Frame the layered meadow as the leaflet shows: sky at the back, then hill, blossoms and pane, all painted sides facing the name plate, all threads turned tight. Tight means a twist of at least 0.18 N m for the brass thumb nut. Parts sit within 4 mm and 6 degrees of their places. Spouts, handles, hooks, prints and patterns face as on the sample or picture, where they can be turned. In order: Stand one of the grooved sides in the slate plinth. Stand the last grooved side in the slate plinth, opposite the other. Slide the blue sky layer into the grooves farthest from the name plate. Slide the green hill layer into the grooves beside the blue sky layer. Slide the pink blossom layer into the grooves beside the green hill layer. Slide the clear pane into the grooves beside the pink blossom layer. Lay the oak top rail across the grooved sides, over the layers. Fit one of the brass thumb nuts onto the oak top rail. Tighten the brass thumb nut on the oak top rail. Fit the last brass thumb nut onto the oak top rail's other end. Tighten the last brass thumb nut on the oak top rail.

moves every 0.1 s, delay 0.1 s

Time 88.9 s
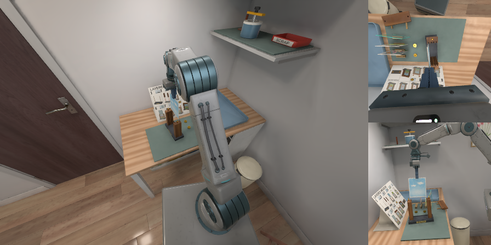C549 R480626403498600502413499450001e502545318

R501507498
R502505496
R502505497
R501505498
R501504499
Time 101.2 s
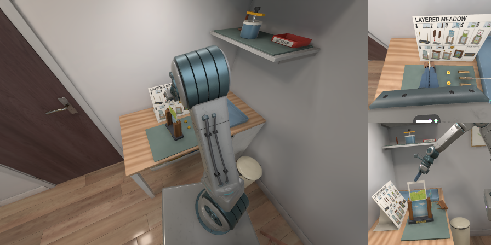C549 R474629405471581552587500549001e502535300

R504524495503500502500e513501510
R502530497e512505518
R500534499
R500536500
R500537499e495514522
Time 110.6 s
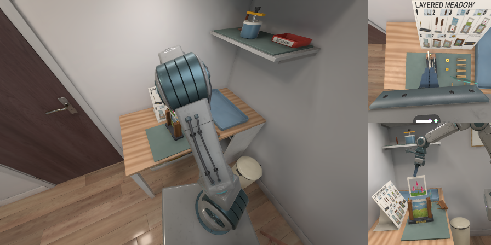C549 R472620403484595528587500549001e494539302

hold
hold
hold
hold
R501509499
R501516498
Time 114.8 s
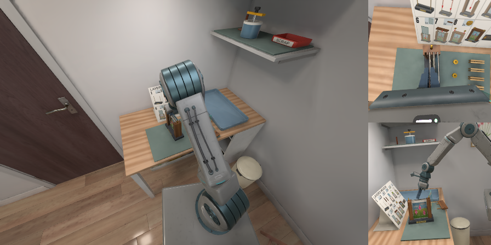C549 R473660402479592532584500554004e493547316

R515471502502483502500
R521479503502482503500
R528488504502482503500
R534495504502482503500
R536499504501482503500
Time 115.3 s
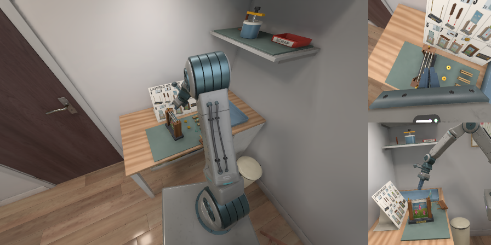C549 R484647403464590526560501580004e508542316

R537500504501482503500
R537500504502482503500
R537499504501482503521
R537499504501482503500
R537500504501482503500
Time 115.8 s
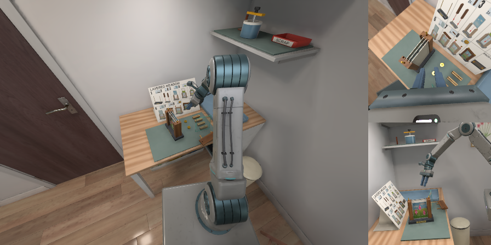C549 R504646405451586514530502595025e523545323

R537500503500483503500
R537500503500483503500
R536502503500482503500
R534505503500482503500
R529512502500482503500
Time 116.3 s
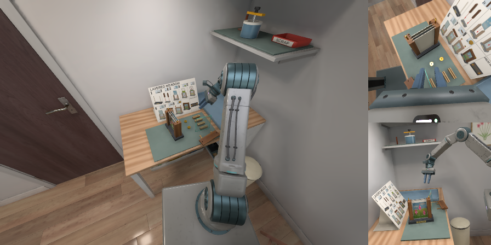C549 R524647407444583497497501600025e536554332

R524519501500483503500
R518527500499483503500
R512531499499484503500
R506529499499488502500
R502522499499492501500
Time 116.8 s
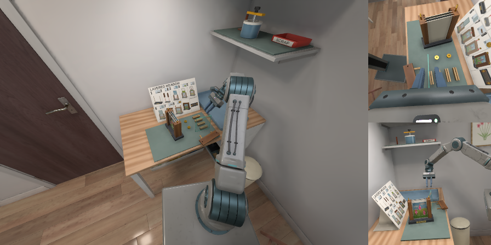C549 R534659407442579478466501594025e545570343

R500512499500495501500
hold
hold
hold
hold
R507501504
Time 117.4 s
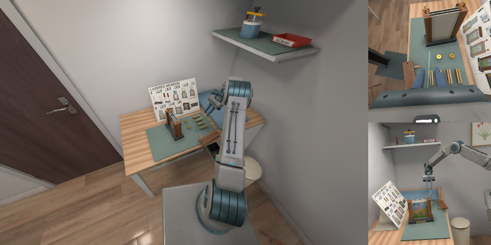C549 R534664407443578475460501592025e546576347

R513503507
R517504509
R517505509
R515506508
R513508507
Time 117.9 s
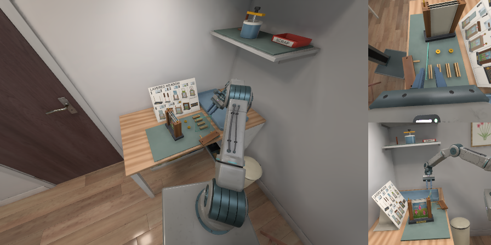C549 R542666411443578475460501592025e550582349

R510509505
R506509503
R502506501
hold
hold
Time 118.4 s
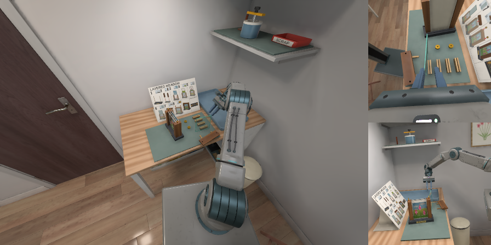C549 R545670412443578475460501592025e552588351

R500499500500500500476
hold
R500500500
hold
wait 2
R500490499
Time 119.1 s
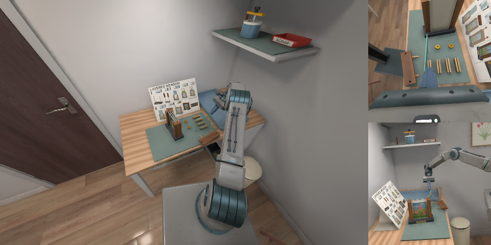C549 R545670413443578475460501592000e552588351

R501478498500501500500
R501465498500505499500
R499457499500510499500
R495452500500513500500
R491452500500516500500
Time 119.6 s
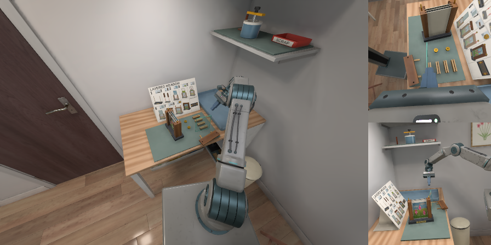C549 R545656412442578479468501595000e551578346

R487456500500517499500
R482461499500517499500
R477468498500517500500
R474473497500518500500
R470477496500518500500
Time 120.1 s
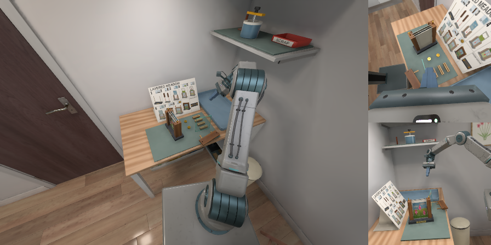C549 R539635412439579496495501600000e545558334

R466482496500517499500
R462487495500517499500
R460490494500517500500
R459492493500517500500
R458493493500518499500
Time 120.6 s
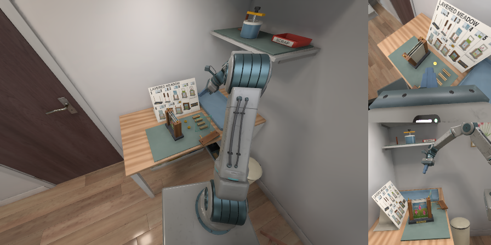C549 R518625410443580517531502595000e533542320

R458494493500518499500
R458493493500517500500
R459493493499517500500
R459494493499517500500
R458494493500517499500
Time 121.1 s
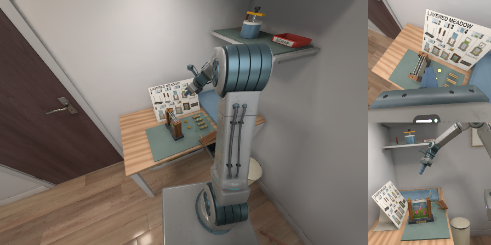C549 R495621406453582534561501579000e522534306

R459493493500518499500
R461493493500517500500
R464494493500516500500
R474500495499513500500
R484504497499509500500
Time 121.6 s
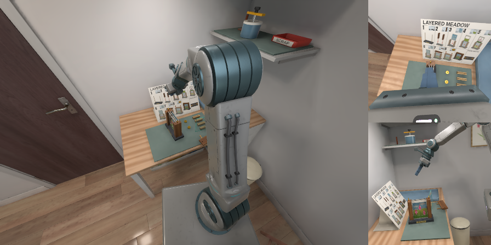C549 R476618403466582546581500559000e511532297

R494506500
R499505500
hold
hold
hold
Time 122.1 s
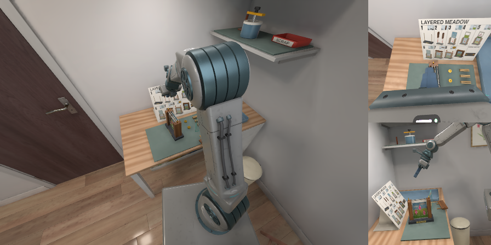C549 R470620402472583549587500550000e507532296

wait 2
R508502500501497500500
R517504501501492500500
R528506503500488500500
R534507503500484501500
R536508503500482501500
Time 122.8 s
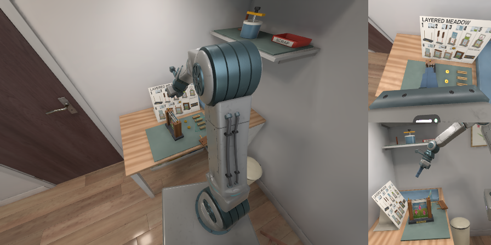C549 R476622402467583546581500559000e512532298

R538508502500482501500
R538508502500482500500
R538508503501482500500
R538508503501481501500
R539509502500481501528
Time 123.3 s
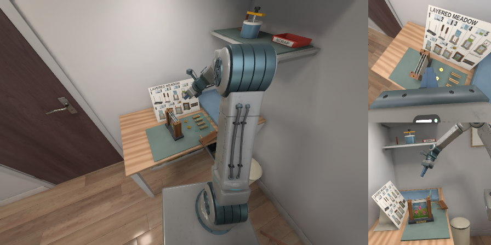C549 R499626403450581531554501584000e524534307

R538510502500482500500
R536512501500482500500
R533515501500482500500
R531519501500482501500
R527524501500482501500
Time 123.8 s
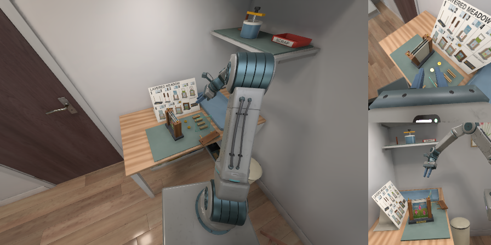C549 R516632404442580514526502597028e535542319

R523528500500482500500
R518532499500482500500
R515536499500482501500
R512541499500483501500
R509542498500484500500
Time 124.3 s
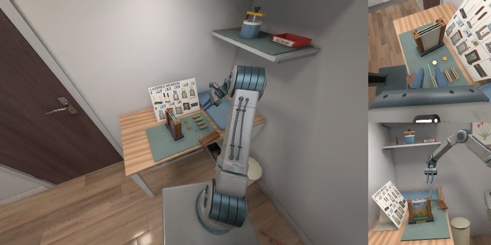C549 R529650404439578492488501599028e544556334

R504534498500487500500
R501524499500491500500
R501513499
hold
hold
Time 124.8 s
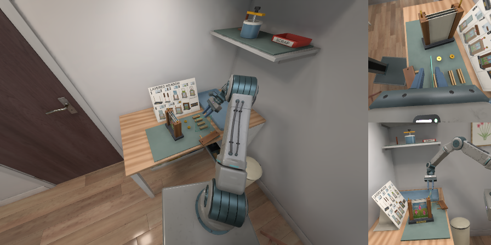C549 R531664403440578481471501596028e546569342

hold
hold
R499506500
R499513500
R500515500
R500512500
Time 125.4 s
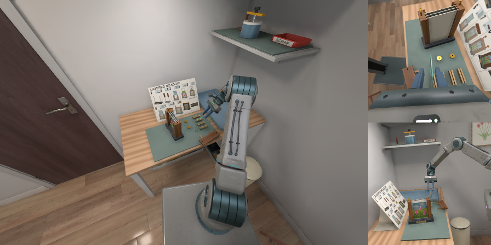C549 R531666403441578481471501596028e547570343

hold
R500502500
R500500500500500500472
hold
hold
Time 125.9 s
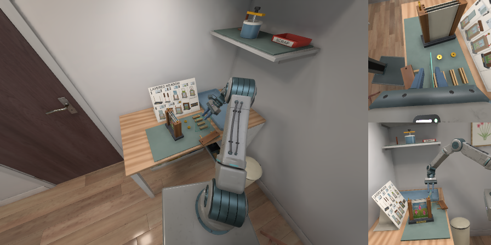C549 R531670403440578481471501596026e547572344

hold
hold
hold
R501489499
R501477498
R500465499500505500500
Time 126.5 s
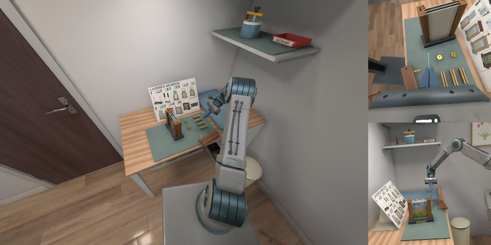C549 R531668402440578481471501596001e547570343

R498456500500510500500
R496452501500514500500
R492452501500516499500
R487457502500517499500
R483461502500518500500
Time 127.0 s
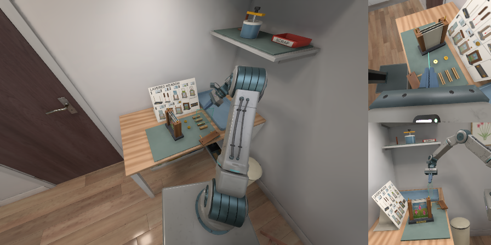C549 R530648403439579491488501599001e544555333

R480467501500518500500
R476471500500517499500
R472476499500517499500
R469481499500518500500
R466485499500518500500
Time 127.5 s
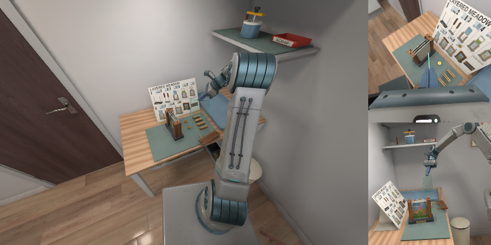C549 R517628404442580513524501597001e535541318

R463488499500517499500
R461490499500517499500
R460491498500518500500
R461492498500518500500
R461492498499517499500
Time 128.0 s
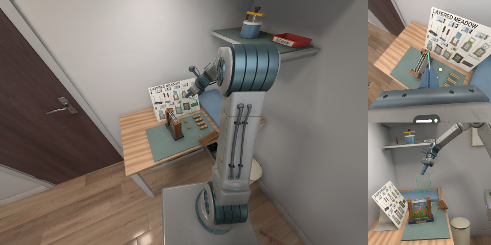C549 R497622403451581531555501584001e525534305

R461492498499517500500
R461491498500518500500
R462492497500518500500
R466494497500516500500
R477501499499512500500
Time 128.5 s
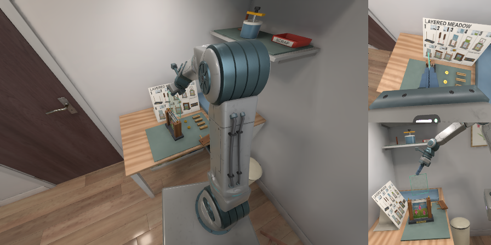C549 R478618402463582544577500564001e514531297

R489508500499509500500
R497509501500505500500
R500506499
R501503499
hold
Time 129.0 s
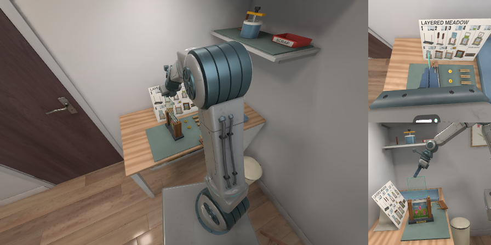C549 R470620402472583549587500550001e508532296

hold
hold
hold
R501508500
R500516499
R500516499
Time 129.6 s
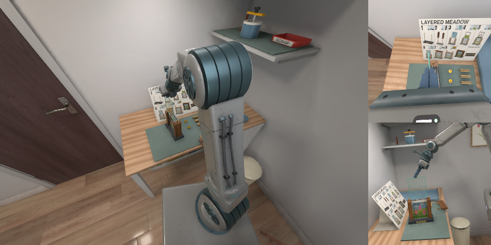C549 R470622402472583549587500550001e508532297

R500511500
R499507502
R498504503
R498504503
R499505501
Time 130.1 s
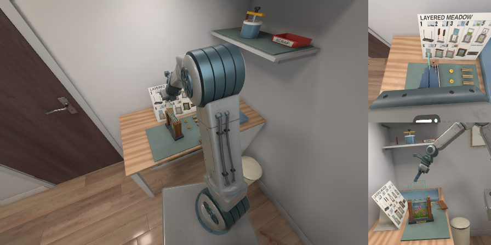C549 R469628402472583549587500550001e507534300

R500504501
hold
hold
hold
R502507497502500501500
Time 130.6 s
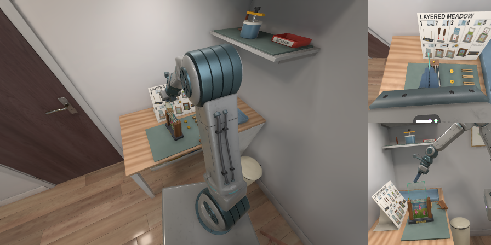C549 R469629402472583549587500550001e507534301

R504515494504500502500
R504524495503500502500
R502531497502500501500
R500538499
R500542500
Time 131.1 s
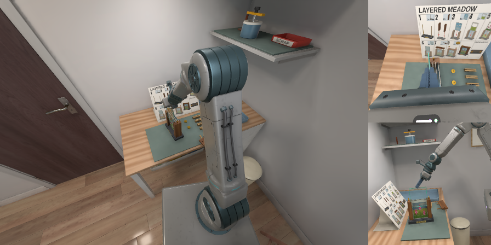C549 R470641400470580552587500550001e511535306

R500543500
R500539500
R500530499
R500520499
R499513499
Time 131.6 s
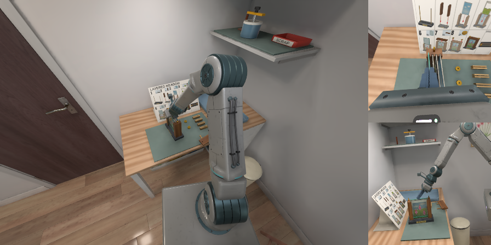C549 R470661400470580552587500550001e520545323

R500510500
R500505500
hold
R500500499
hold
R500500500499501500510
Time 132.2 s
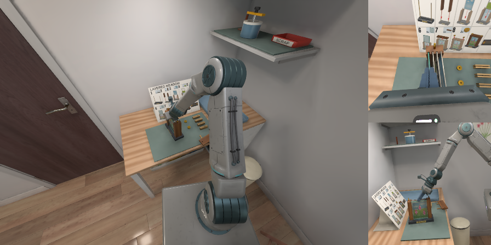C549 R470664400470580552587500550001e522548327

R500500500499501500506
R499500500500500500500
hold
hold
R500500500
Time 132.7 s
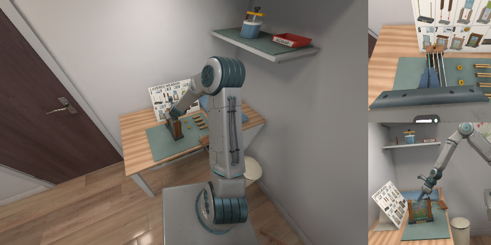C549 R469664400470580552587501549004e521548326

hold
hold
hold
R500491499498498498500
R501482498495495497500
